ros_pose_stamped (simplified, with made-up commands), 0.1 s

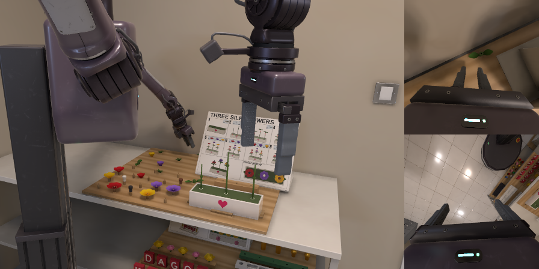R 290 -437 458, 0 0 -100, 0 100 0, 110. L 450 681 86, 44 19 -88, 40 -92 0, 27. Base. Camera 75 -857 622, 26 92 -29, 96 -26 3
right_pose: {position: {x: 0.2899, y: -0.4370, z: 0.4582}, orientation: {x: 0.001, y: -1.000, z: 0.000, w: 0.001}}
right_gripper: {position: 0.1100}
left_pose: {position: {x: 0.4495, y: 0.6807, z: 0.0861}, orientation: {x: -0.948, y: -0.199, z: -0.242, w: 0.048}}
left_gripper: {position: 0.0267}
base: {forward: 0.0000, left: 0.0000, turn_left: 0.000}

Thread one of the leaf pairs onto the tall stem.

right_pose: {position: {x: 0.2902, y: -0.4370, z: 0.4582}, orientation: {x: 0.001, y: -1.000, z: 0.000, w: 0.001}}
left_pose: {position: {x: 0.4601, y: 0.6843, z: 0.0705}, orientation: {x: -0.941, y: -0.219, z: -0.253, w: 0.057}}
base: {forward: -0.0001, left: 0.0000, turn_left: 0.000}
